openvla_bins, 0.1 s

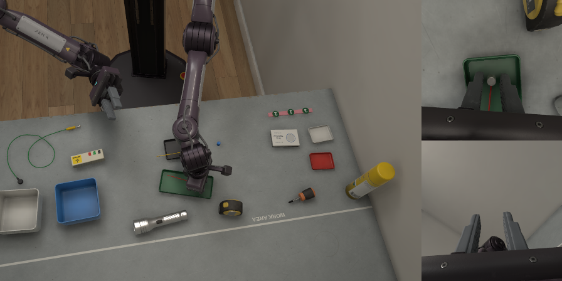R -257 -80 1021, 40 71 -57, -52 69 50, 30. L -25 140 1227, 9 46 88, -28 86 -42, 22. Camera 1196, 11 -40 -91

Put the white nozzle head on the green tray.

128 128 128 128 128 128 69 128 123 118 128 128 128 51
